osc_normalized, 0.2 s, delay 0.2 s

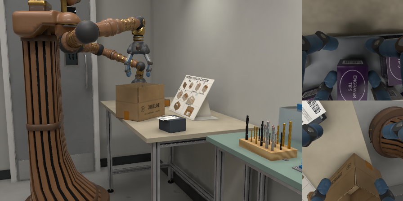R 479 -362 329, 0 0 -100, -61 80 0, 132, tips 0 -76 179, 75 0 179, 0 76 179, -75 0 179. L 571 589 56, -5 34 -94, 60 76 24, 74, tips 0 43 179, 45 0 179, 1 -51 180, -51 1 180. Base. Camera 285 -2208 467, 14 98 -16, 99 -14 0

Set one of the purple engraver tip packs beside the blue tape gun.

[0.000, 0.000, 0.000, 0.000, 0.000, 0.000, -0.35, 0.000, 0.000, 0.000, 0.000, 0.000, 0.000, 0.000, 0.000, 0.000, 0.000, 0.000, 0.000, 0.000, 0.000, 0.000, 0.000, 0.000, 0.000, 0.57, 0.000, -0.030, -0.018, -0.046, 0.000, -0.024, -0.005, 0.051, -0.022, 0.045, -0.003, -0.022, 0.000, 0.000, 0.000]
